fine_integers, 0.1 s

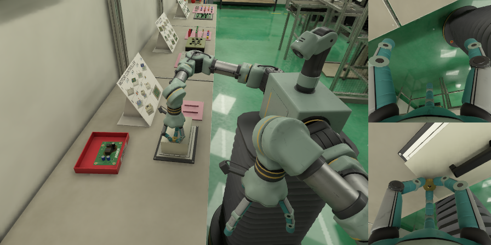R 482 -111 108, 0 0 -100, -97 -23 0, 20, tips 0 -18 145, 16 8 145, -16 9 145. L 299 397 311, 0 0 -100, 0 -100 0, 142, tips 0 82 147, 71 -41 147, -71 -41 147. Base. Camera 492 703 823, -5 -79 -61, -100 5 1
48227,-11135,10775,-24629,19495,-39,2000,0,-1796,14484,1584,799,14473,-1607,873,14451,29932,39678,31081,31398,1,-34,14210,0,8201,14657,7109,-4103,14653,-7106,-4107,14654,0,0,0

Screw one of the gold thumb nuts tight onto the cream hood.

48219,-11107,10907,-17711,25873,11,521,0,-58,13519,-810,-467,12903,648,-496,12939,29881,39700,31082,31399,4,-34,14210,0,8202,14656,7111,-4104,14652,-7107,-4108,14653,-5,5,3
